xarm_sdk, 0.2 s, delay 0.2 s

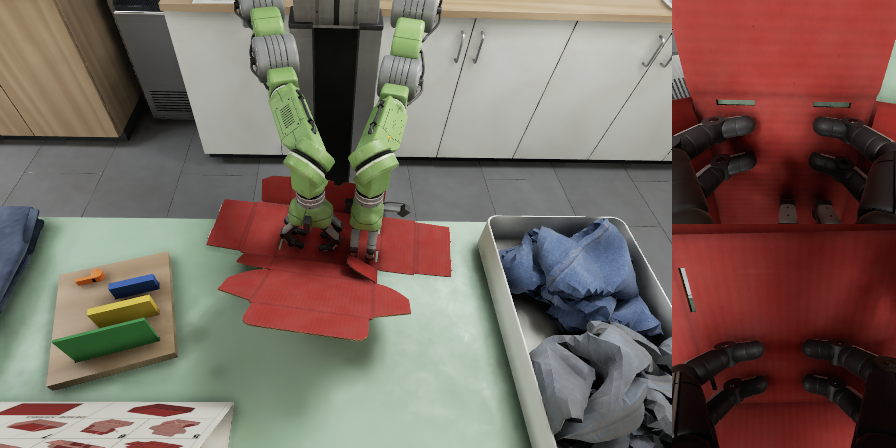R 571 -56 800, 2 1 -100, 14 99 1, 31, tips 18 -24 130, 18 23 131, -18 24 131, -18 -24 131. L 564 64 799, 1 0 -100, 99 -15 1, 48, tips 18 31 130, 18 -32 129, -18 -33 129, -18 31 129. Base. Camera 1146 -26 1590, -62 3 -78, 1 100 3
right.set_servo_cartesian([571.0, -55.6, 800.4, 179.5, 0.9, 171.9])
right.set_gripper_position(210)
right.move_thumb(18.3, -23.8, 130.3)
right.move_index(18.4, 23.4, 130.5)
right.move_middle(-18.4, 24.4, 130.9)
right.move_ring(-18.4, -23.7, 130.6)
left.set_servo_cartesian([564.3, 63.6, 799.2, 179.4, -0.1, 81.7])
left.set_gripper_position(322)
left.move_thumb(18.5, 31.5, 129.9)
left.move_index(18.4, -32.3, 128.9)
left.move_middle(-18.4, -32.6, 128.8)
left.move_ring(-18.4, 31.1, 129.3)
base.move(0.0, 0.0, 0.0)

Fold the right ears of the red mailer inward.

right.set_servo_cartesian([546.8, -86.9, 858.6, 180.0, -0.1, 181.3])
right.set_gripper_position(355)
right.move_thumb(18.3, -30.7, 132.0)
right.move_index(18.4, 30.8, 132.2)
right.move_middle(-18.4, 28.5, 131.4)
right.move_ring(-18.4, -29.2, 131.7)
left.set_servo_cartesian([563.4, 64.4, 780.7, 180.2, 0.0, 81.7])
left.set_gripper_position(333)
left.move_thumb(18.4, 32.3, 131.1)
left.move_index(18.4, -32.6, 133.6)
left.move_middle(-18.4, -32.9, 132.9)
left.move_ring(-18.4, 34.5, 132.9)
